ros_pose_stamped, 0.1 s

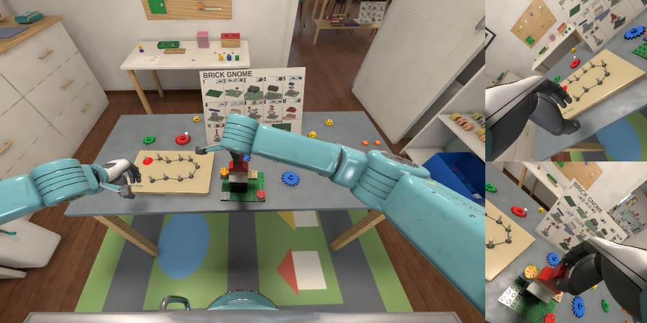R 519 16 173, 1 1 -100, 100 -7 1, 25, tips 15 26 124, 25 66 125, 7 67 125. L 428 320 144, 0 0 -100, -99 -14 0, 38, tips 15 -20 125, 24 -73 125, 7 -73 125. Base. Head 0 52. Camera 137 0 631, 62 0 -78, 0 -100 0
right_pose: {position: {x: 0.5190, y: 0.0155, z: 0.1732}, orientation: {x: -0.731, y: -0.682, z: -0.006, w: 0.000}}
right_gripper: {position: 0.0251}
right_thumb: {thumb_x: 0.0154, thumb_y: 0.0261, thumb_z: 0.1243}
right_index: {index_x: 0.0248, index_y: 0.0657, index_z: 0.1255}
right_middle: {middle_x: 0.0071, middle_y: 0.0667, middle_z: 0.1245}
left_pose: {position: {x: 0.4281, y: 0.3205, z: 0.1436}, orientation: {x: 0.757, y: -0.654, z: 0.001, w: 0.001}}
left_gripper: {position: 0.0378}
left_thumb: {thumb_x: 0.0154, thumb_y: -0.0202, thumb_z: 0.1246}
left_index: {index_x: 0.0243, index_y: -0.0727, index_z: 0.1253}
left_middle: {middle_x: 0.0066, middle_y: -0.0732, middle_z: 0.1251}
base: {forward: 0.0000, left: 0.0000, turn_left: 0.000}
head: {pan: 0.000, tilt: 0.901}

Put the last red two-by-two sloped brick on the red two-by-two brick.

right_pose: {position: {x: 0.5169, y: 0.0129, z: 0.1582}, orientation: {x: -0.731, y: -0.682, z: 0.001, w: 0.001}}
right_gripper: {position: 0.0103}
right_thumb: {thumb_x: 0.0194, thumb_y: 0.0595, thumb_z: 0.1114}
right_index: {index_x: 0.0216, index_y: 0.0471, index_z: 0.1189}
right_middle: {middle_x: 0.0059, middle_y: 0.0521, middle_z: 0.1189}
left_pose: {position: {x: 0.4292, y: 0.3207, z: 0.1428}, orientation: {x: 0.757, y: -0.654, z: 0.001, w: 0.001}}
left_gripper: {position: 0.0379}
left_thumb: {thumb_x: 0.0154, thumb_y: -0.0196, thumb_z: 0.1246}
left_index: {index_x: 0.0242, index_y: -0.0724, index_z: 0.1253}
left_middle: {middle_x: 0.0066, middle_y: -0.0733, middle_z: 0.1250}
base: {forward: 0.0002, left: 0.0000, turn_left: 0.000}
